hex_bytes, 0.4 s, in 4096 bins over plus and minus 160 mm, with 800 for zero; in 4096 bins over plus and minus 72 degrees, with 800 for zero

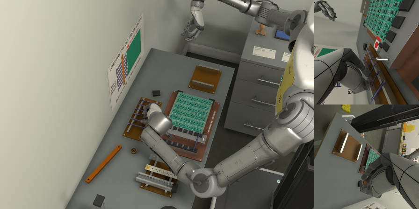R 162 1255 1486, -63 76 -18, 55 28 -79, 13, tips 16 36 135, 25 65 135, 7 65 135, -11 44 71. L -39 1418 1089, -59 77 24, -32 5 -95, 3, tips 16 -36 134, 17 -64 135, 7 -47 80, -11 -44 71. Base. Camera 1465, 1 77 64, 100 -1 0

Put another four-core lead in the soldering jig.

800800800800800800E2280080080080080080080080080080080080081B806823800800800F717FD8118007F77F37FF800800800800800800800800800
